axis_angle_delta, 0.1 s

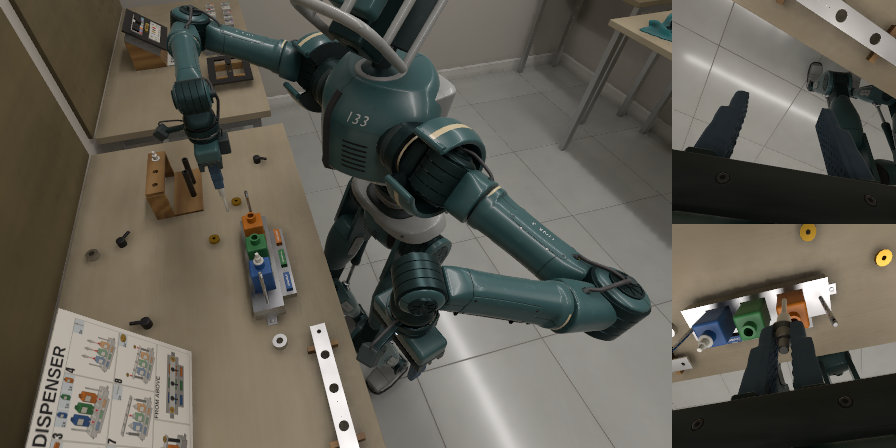R 371 -126 1083, 1 0 -100, -27 -96 0, 13. L 258 409 1061, 0 -1 -100, 0 -100 1, 60. Base. Camera 480 600 1687, -33 -58 -74, -86 51 -2

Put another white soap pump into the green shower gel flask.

right position: -1.8 5.6 -0.4; rotation: 0.03 1.00 0.00 0.5; gripper: 1.0
left position: 0.0 0.0 0.0
base: 0.0 0.0 0.0
